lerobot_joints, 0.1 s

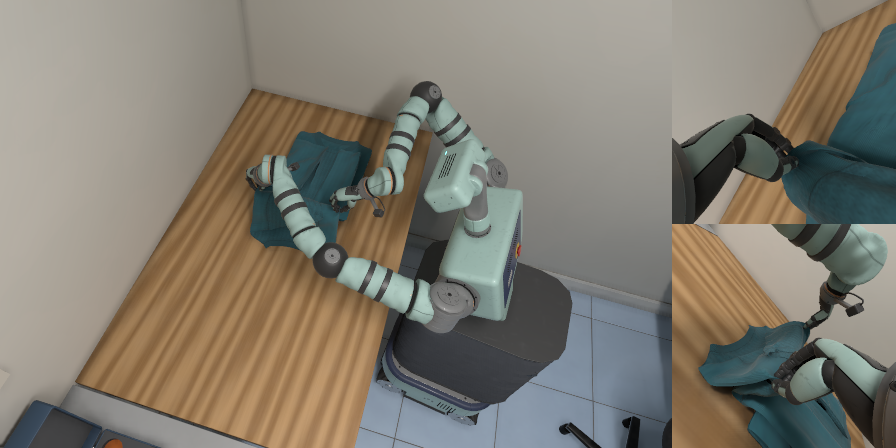R joints 142 48 -93 120 97 -87 123, 509 25 930, 13 2 -99, 97 20 14, 0, tips 13 37 102, 16 49 105, 3 49 104. L joints 115 34 -62 47 97 -83 45, 767 59 931, -1 0 -100, -95 31 0, 1, tips 15 -34 103, 19 -46 105, 4 -48 104. Torso joints 86. Base. Camera 250 791 2061, 18 -52 -83, -91 -40 5
{"right_j1.pos": 141.9, "right_j2.pos": 47.7, "right_j3.pos": -92.7, "right_j4.pos": 119.9, "right_j5.pos": 97.1, "right_j6.pos": -86.6, "right_j7.pos": 123.1, "right_grip.pos": 0, "right_thumb_x.pos": 12.9, "right_thumb_y.pos": 36.6, "right_thumb_z.pos": 102.1, "right_index_x.pos": 16.4, "right_index_y.pos": 49.1, "right_index_z.pos": 104.6, "right_middle_x.pos": 3.0, "right_middle_y.pos": 49.1, "right_middle_z.pos": 103.8, "left_j1.pos": 115.0, "left_j2.pos": 33.9, "left_j3.pos": -61.7, "left_j4.pos": 47.2, "left_j5.pos": 97.3, "left_j6.pos": -83.5, "left_j7.pos": 45.4, "left_grip.pos": 1, "left_thumb_x.pos": 14.8, "left_thumb_y.pos": -33.8, "left_thumb_z.pos": 102.9, "left_index_x.pos": 19.0, "left_index_y.pos": -46.5, "left_index_z.pos": 104.7, "left_middle_x.pos": 4.1, "left_middle_y.pos": -48.1, "left_middle_z.pos": 104.1, "t1.pos": 86.5, "forward.pos": 0.0, "left.pos": 0.0, "turn_left.pos": 0.0}

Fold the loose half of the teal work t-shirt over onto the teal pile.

{"right_j1.pos": 141.8, "right_j2.pos": 47.4, "right_j3.pos": -92.4, "right_j4.pos": 119.5, "right_j5.pos": 97.1, "right_j6.pos": -86.4, "right_j7.pos": 122.5, "right_grip.pos": 0, "right_thumb_x.pos": 14.4, "right_thumb_y.pos": 48.9, "right_thumb_z.pos": 96.7, "right_index_x.pos": 16.8, "right_index_y.pos": 38.6, "right_index_z.pos": 100.6, "right_middle_x.pos": 3.3, "right_middle_y.pos": 45.6, "right_middle_z.pos": 102.0, "left_j1.pos": 114.6, "left_j2.pos": 34.7, "left_j3.pos": -61.8, "left_j4.pos": 48.3, "left_j5.pos": 97.0, "left_j6.pos": -83.3, "left_j7.pos": 45.8, "left_grip.pos": 0, "left_thumb_x.pos": 15.0, "left_thumb_y.pos": -48.1, "left_thumb_z.pos": 96.4, "left_index_x.pos": 17.1, "left_index_y.pos": -34.6, "left_index_z.pos": 99.4, "left_middle_x.pos": 3.8, "left_middle_y.pos": -44.4, "left_middle_z.pos": 102.3, "t1.pos": 86.5, "forward.pos": 0.0, "left.pos": 0.0, "turn_left.pos": -0.1}
